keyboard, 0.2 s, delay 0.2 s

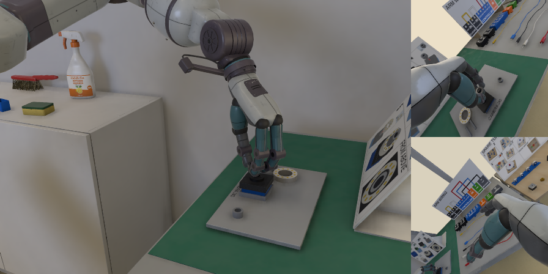R -282 125 79, 65 36 67, 56 36 -74, 119, tips 21 -14 152, 30 130 154, 6 130 155. L 85 320 668, 0 100 0, -56 0 83, 15, tips 21 -38 153, 34 -74 155, 9 -73 154. Camera 406, -1 37 93, 100 4 0

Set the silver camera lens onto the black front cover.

L> d1 f1 w1 q1 x14 thumb 0 5 1 index -1 -1 0 middle -1 -2 0
